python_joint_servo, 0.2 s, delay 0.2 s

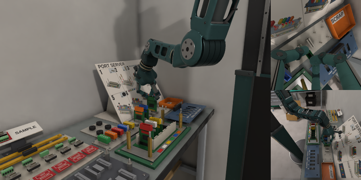R joints 90 12 88 14 -67 107, 41 -464 109, -42 -27 -87, -83 50 25, 25, tips 0 -26 152, -4 -3 136, -27 16 152. Torso joints 813. Base. Camera 415 270 320, -35 -91 -22, -93 37 -3
arm.servo_j([1.574, 0.202, 1.530, 0.236, -1.175, 1.859])
arm.gripper.move(0.025)
arm.move_thumb(0.000, -0.026, 0.152)
arm.move_index(-0.004, -0.003, 0.136)
arm.move_middle(-0.027, 0.016, 0.152)
torso.move(0.813)
base.move(0.000, 0.000, 0.000)

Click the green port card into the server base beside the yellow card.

arm.servo_j([1.541, 0.144, 1.855, 0.200, -1.429, 1.952])
arm.gripper.move(0.008)
arm.move_thumb(0.000, 0.000, 0.139)
arm.move_index(-0.002, -0.001, 0.139)
arm.move_middle(0.008, -0.004, 0.132)
